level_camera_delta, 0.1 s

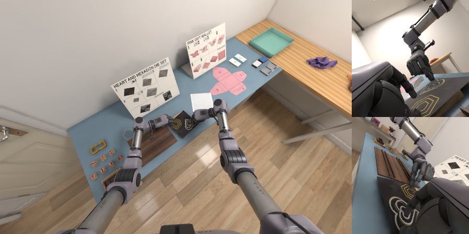R 136 796 315, -28 96 -4, -96 -28 -2, 10, tips 15 29 124, 22 64 125, 5 43 74, -11 40 66, -27 37 60. L -24 791 305, 65 74 20, -67 67 -32, 9, tips 15 -30 125, 22 -63 126, 5 -43 74, -11 -40 66, -27 -37 59. Base. Head -3 66. Camera 831, 0 91 41, 100 0 0

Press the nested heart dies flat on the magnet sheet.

R501501499500500500501t500499500i500500500m500500500r500499500l500500500 L500503499500500500508t498509501i500500500m500500500r500500500l500499499 B500500500 E499500
